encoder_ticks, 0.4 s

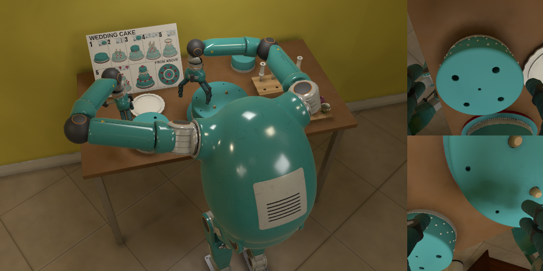R joints 109 33 -65 91 -85 93 31, 448 54 866, -14 10 -98, -62 -78 1, 108, tips 0 -63 146, 12 62 147, -12 62 147. L joints 86 102 -60 116 -71 77 20, 423 342 867, -5 -17 -98, 96 -26 0, 122, tips 0 70 145, 12 -69 147, -12 -69 147. Torso joints 378. Base. Camera -763 486 2104, 61 -24 -76, -37 -93 0
3293,2419,1304,3089,1083,3107,2404,108,0,-63,146,12,62,147,-12,62,147,3022,3210,1363,3371,1244,2930,2280,122,0,70,145,12,-69,147,-12,-69,147,378,0,0,2048

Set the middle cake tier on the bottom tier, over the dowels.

3292,2348,1299,3045,1053,3042,2615,108,0,-63,146,12,62,147,-12,62,147,2977,3250,1342,3374,1268,2847,2313,121,0,70,145,12,-68,147,-12,-68,147,378,0,0,2048
